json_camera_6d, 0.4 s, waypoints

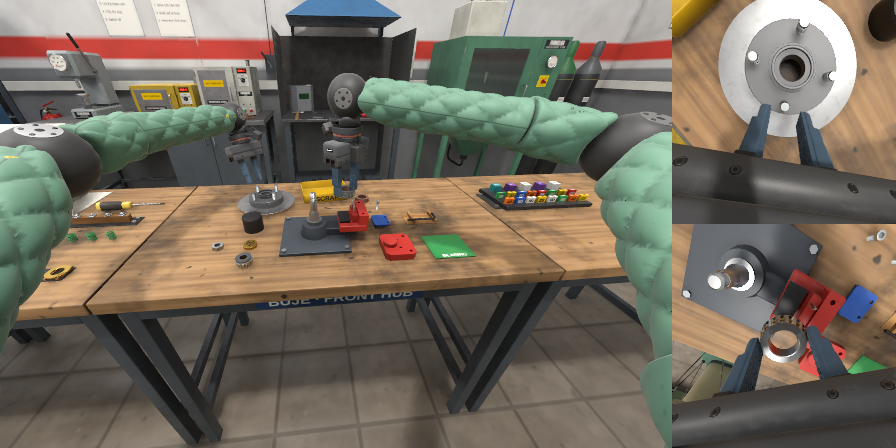R 25 -93 629, 0 85 53, 69 -38 62, 51. L -295 -164 880, 24 91 33, -64 41 -65, 30. Base. Head -6 31. Camera 409, 0 -85 -53
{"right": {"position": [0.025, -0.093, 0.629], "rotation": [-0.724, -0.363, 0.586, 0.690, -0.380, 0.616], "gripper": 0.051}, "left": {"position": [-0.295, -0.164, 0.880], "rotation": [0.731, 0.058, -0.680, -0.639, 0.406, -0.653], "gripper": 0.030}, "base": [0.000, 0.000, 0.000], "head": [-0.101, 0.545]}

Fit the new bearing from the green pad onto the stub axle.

{"right": {"position": [-0.062, -0.109, 0.633], "rotation": [-0.770, -0.338, 0.541, 0.638, -0.403, 0.656], "gripper": 0.041}, "left": {"position": [-0.296, -0.164, 0.880], "rotation": [0.731, 0.059, -0.680, -0.639, 0.406, -0.653], "gripper": 0.030}, "base": [0.000, 0.000, 0.000], "head": [-0.101, 0.545]}
